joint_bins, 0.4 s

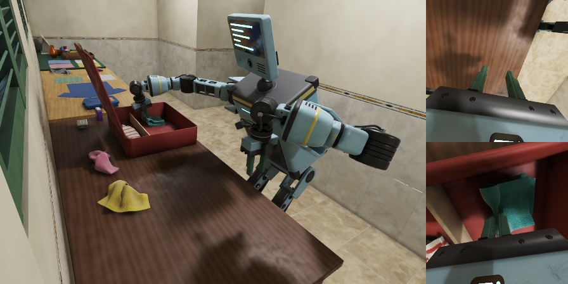R joints 123 68 -100 53 92 -99 74, 458 -657 46, -27 0 -96, -96 -1 27, 8. L joints 153 63 -101 120 112 -99 -34, 409 301 209, -2 1 -100, -100 2 2, 41. Torso joints 362. Base. Camera 921 802 654, -50 -74 -45, -85 53 6

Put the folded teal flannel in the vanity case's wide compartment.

121 121 129 117 130 133 124 12 128 128 128 128 128 128 128 94 128 128 128 128
